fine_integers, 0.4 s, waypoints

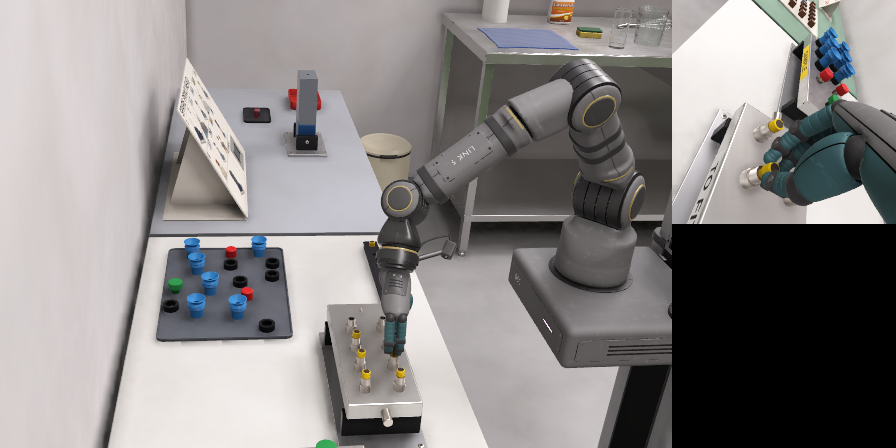R 471 220 117, 0 0 -100, 31 95 0, 4, tips 12 31 104, 20 48 105, 5 47 106. Base. Camera 720 1181 812, -14 -88 -45, -99 13 5
47125,21974,11732,-4904,-31022,5,360,1236,3122,10421,2047,4806,10527,539,4680,10594,0,0,0

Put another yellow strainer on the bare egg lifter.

46953,21911,10441,-4902,-31005,46,0,1301,4401,9950,1896,4101,10271,498,4052,10322,3,12,-1
